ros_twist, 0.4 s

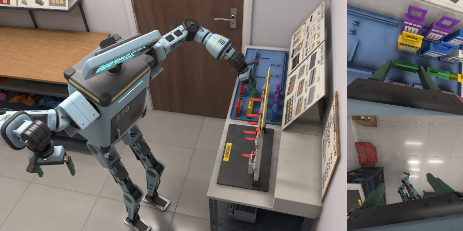R 220 -508 434, 0 -1 -100, -82 -57 1, 110. L 449 654 73, 48 16 -86, 33 -94 1, 70. Base. Camera 1097 -832 1448, -47 54 -70, 81 58 -10

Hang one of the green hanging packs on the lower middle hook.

right_twist: {linear: {x: 0.000, y: 0.000, z: 0.000}, angular: {x: 0.00, y: 0.00, z: 0.00}}
right_gripper: {position: 0.110}
left_twist: {linear: {x: -0.002, y: 0.000, z: 0.001}, angular: {x: 0.02, y: 0.00, z: 0.00}}
left_gripper: {position: 0.066}
cmd_vel: {linear: {x: 0.000, y: 0.000}, angular: {z: 0.000}}
